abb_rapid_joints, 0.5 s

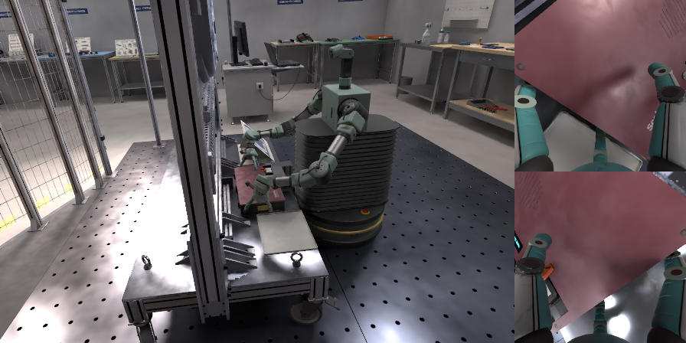R joints 36 28 -28 66 102 -99 113, 544 -205 390, 4 58 -81, 27 -79 -55, 142, tips 0 -83 147, 67 64 140, -71 41 147. L joints 46 37 -58 68 113 -76 110, 541 197 390, 4 -57 -82, -26 -80 54, 142, tips 0 81 146, 67 -64 140, -71 -41 147. Torso joints 34. Base. Camera 677 1656 1306, -8 -89 -44, -99 11 -4
T_ROB_R: MoveAbsJ [35.8,27.7,-27.5,65.6,102.0,-98.9,113.4], vmax, fine, tool0;
T_ROB_R: g_MoveTo 142.1;
T_ROB_R: Set_thumb [0.0,-82.5,146.6];
T_ROB_R: Set_index [66.7,64.1,140.2];
T_ROB_R: Set_middle [-71.3,40.9,146.9];
T_ROB_L: MoveAbsJ [45.7,37.2,-58.0,67.8,113.2,-76.3,109.9], vmax, fine, tool0;
T_ROB_L: g_MoveTo 142.1;
T_ROB_L: Set_thumb [0.0,81.5,146.4];
T_ROB_L: Set_index [67.3,-64.5,139.8];
T_ROB_L: Set_middle [-71.0,-40.5,146.9];
Set_torso [33.7];
Set_base [0.0,0.0,0.0];

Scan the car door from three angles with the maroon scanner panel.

T_ROB_R: MoveAbsJ [20.3,28.2,-13.7,84.6,96.4,-83.5,87.9], vmax, fine, tool0;
T_ROB_R: g_MoveTo 135.1;
T_ROB_R: Set_thumb [0.0,-82.0,146.3];
T_ROB_R: Set_index [71.0,16.5,148.7];
T_ROB_R: Set_middle [-71.0,40.6,147.1];
T_ROB_L: MoveAbsJ [31.3,43.6,-46.4,86.6,102.1,-54.4,86.5], vmax, fine, tool0;
T_ROB_L: g_MoveTo 135.4;
T_ROB_L: Set_thumb [0.0,81.6,146.4];
T_ROB_L: Set_index [69.0,-17.8,148.9];
T_ROB_L: Set_middle [-70.6,-41.2,147.1];
Set_base [0.2,-0.1,0.0];
